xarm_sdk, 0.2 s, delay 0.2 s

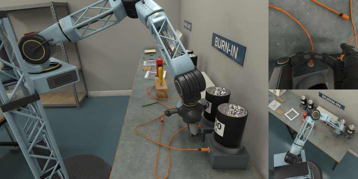R 437 -598 38, 34 14 -93, 62 71 34, 0, tips 0 -13 158, 30 95 176, 0 8 161, -30 95 176. Base. Camera -148 -926 547, 58 69 -43, 74 -67 -8
arm.set_servo_cartesian([437.1, -598.4, 37.9, 160.1, 8.8, 135.8])
arm.set_gripper_position(0)
arm.move_thumb(0.0, -13.0, 158.5)
arm.move_index(30.3, 94.6, 176.1)
arm.move_middle(0.0, 7.6, 160.7)
arm.move_ring(-30.3, 94.7, 176.1)
base.move(0.0, 0.0, 0.0)

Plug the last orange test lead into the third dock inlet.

arm.set_servo_cartesian([436.6, -597.9, 37.8, 160.1, 8.8, 135.8])
arm.set_gripper_position(89)
arm.move_thumb(0.0, -21.4, 158.6)
arm.move_index(30.3, 121.5, 159.6)
arm.move_middle(0.0, 19.4, 160.0)
arm.move_ring(-30.3, 120.0, 161.0)
base.move(-0.1, 0.0, 0.0)
